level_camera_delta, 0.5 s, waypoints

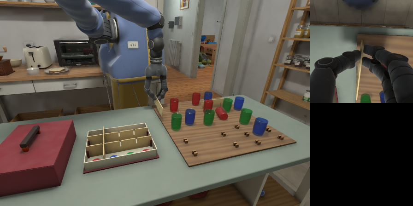R 8 330 795, 0 100 -1, 97 0 26, 0, tips 0 -10 176, 15 10 178, -15 9 178. Base. Camera 404, 0 42 91, 100 -1 0

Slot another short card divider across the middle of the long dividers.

R452462417500499500500t500513494i500491496m500489495 B500500500
